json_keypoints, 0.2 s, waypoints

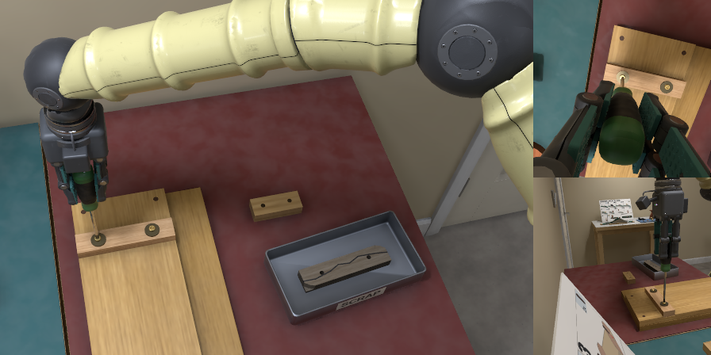R 845 95 224, 1 1 -100, -48 -88 -1, 28. Base. Camera 274 316 1099, 39 -41 -82, -64 -77 8
{"arm": {"points": [844.8, 94.0, 343.6, 856.8, 115.6, 223.8, 834.1, 73.9, 223.4]}, "base": [0.0, 0.0, 0.000]}

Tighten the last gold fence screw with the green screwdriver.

{"arm": {"points": [845.1, 95.1, 339.4, 861.2, 105.4, 219.4, 830.1, 83.7, 219.4]}}
